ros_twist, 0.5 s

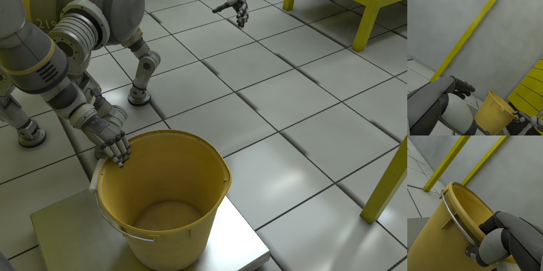R 366 -410 316, 32 -11 -94, 89 -31 34, 0, tips 14 32 103, 17 43 104, 3 41 105, -10 44 102, -23 71 93. L 504 156 421, -47 -87 -12, -87 48 -9, 81, tips 13 10 103, 18 -89 104, 3 -89 105, -11 -90 102, -24 -88 86. Camera 673 -907 941, -16 69 -71, 97 23 1

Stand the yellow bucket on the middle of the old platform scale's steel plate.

right_twist: {linear: {x: -0.106, y: -0.032, z: -0.005}, angular: {x: 0.01, y: 0.01, z: 0.29}}
right_gripper: {position: 0.000}
right_thumb: {thumb_x: 0.000, thumb_y: 0.000, thumb_z: 0.000}
right_index: {index_x: 0.000, index_y: 0.000, index_z: 0.000}
right_middle: {middle_x: 0.000, middle_y: 0.000, middle_z: 0.000}
right_ring: {ring_x: 0.000, ring_y: 0.000, ring_z: 0.000}
right_little: {little_x: 0.000, little_y: 0.000, little_z: 0.000}
left_twist: {linear: {x: 0.000, y: 0.000, z: 0.000}, angular: {x: 0.00, y: 0.00, z: 0.00}}
left_gripper: {position: 0.081}
left_thumb: {thumb_x: 0.000, thumb_y: 0.000, thumb_z: 0.000}
left_index: {index_x: 0.000, index_y: 0.000, index_z: 0.000}
left_middle: {middle_x: 0.000, middle_y: 0.000, middle_z: 0.000}
left_ring: {ring_x: 0.000, ring_y: 0.000, ring_z: 0.000}
left_little: {little_x: 0.000, little_y: 0.000, little_z: 0.000}
